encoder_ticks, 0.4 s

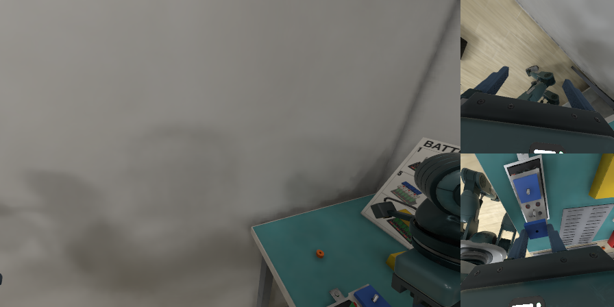R joints 120 53 -106 129 -62 96 40, 290 -213 133, -21 -14 -97, 54 -84 0, 39. L joints 82 135 -66 135 -73 100 -118, 141 469 141, 0 0 -100, 87 -50 0, 110. Torso joints 284. Base. Head 14 25. Camera 119 22 445, 88 22 -42, 24 -97 0
3409,2651,837,3519,1341,3143,2508,39,2987,3586,1298,3582,1219,3181,707,110,284,0,0,2048,2207,2330

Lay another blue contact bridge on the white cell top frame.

3396,2635,833,3503,1330,3134,2506,30,2987,3586,1299,3582,1219,3181,707,110,284,0,0,2048,2207,2330
